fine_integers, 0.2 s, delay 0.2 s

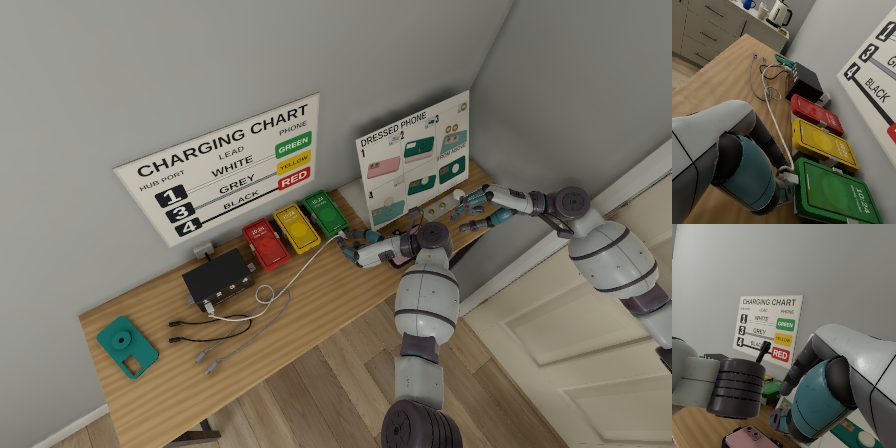R 629 -355 171, 25 66 -71, 74 34 58, 9, tips 22 37 154, 23 79 155, 8 54 92. L 803 -121 45, 86 11 -50, 20 -97 14, 0, tips 19 -44 152, 24 -73 155, 9 -55 82. Base. Camera 481 244 926, 36 -36 -86, -58 -81 9
62908,-35485,17068,-13141,-24972,-11595,864,2178,3731,15350,2337,7859,15454,813,5410,9236,80311,-12128,4524,26712,3915,15666,0,1926,-4418,15246,2423,-7317,15505,900,-5520,8218,0,0,0

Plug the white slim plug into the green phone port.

62930,-35497,17080,-13141,-24973,-11596,845,2187,3794,15327,2345,7791,15459,803,5419,9255,79507,-12027,4668,26712,3930,15666,670,2137,-3904,15351,2301,-7693,15502,851,-5453,9158,-1,2,1
